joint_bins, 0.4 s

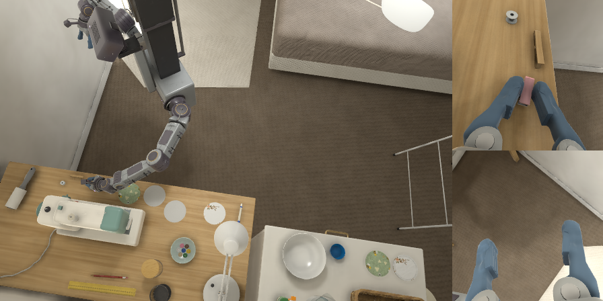R joints 170 -13 -75 113 -80 -47 164, 290 -351 287, 45 18 -87, 29 -96 -5, 72. L joints 97 45 58 64 9 -31 89, 595 247 40, 56 -61 -56, -74 -68 0, 10. Torso joints 394. Base. Camera 229 917 1570, -20 -29 -93, -87 49 3

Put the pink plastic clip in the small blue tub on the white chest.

128 128 128 128 128 128 128 255 174 176 125 202 167 190 151 26 128 128 128 128
